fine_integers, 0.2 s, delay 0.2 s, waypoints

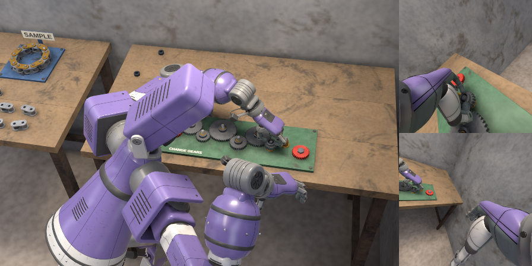R 320 -364 307, 0 0 -100, 100 0 0, 96, tips 15 -12 123, 21 106 124, 4 106 125, -13 107 122. L 549 -6 39, 4 -1 -100, -59 81 -3, 13, tips 16 -28 107, 18 -67 109, 6 -45 63, -10 -43 56. Base. Camera -134 -956 1390, 27 61 -74, 88 -47 -6
32005,-36418,30667,22210,22217,-2,9600,1493,-1203,12307,2112,10565,12424,394,10633,12533,-1255,10668,12163,54930,-577,3893,-9622,29564,-354,1276,1575,-2824,10661,1818,-6741,10862,629,-4459,6310,-998,-4269,5568,0,0,0

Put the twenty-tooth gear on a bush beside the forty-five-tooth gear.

32033,-36396,30608,22210,22222,0,9600,1492,-1200,12307,2113,10562,12425,393,10631,12533,-1256,10666,12164,54839,-532,2848,-9671,29708,-185,0,1868,-5404,9081,2327,-3974,8935,629,-4467,6311,-995,-4232,5601,-3,-5,0
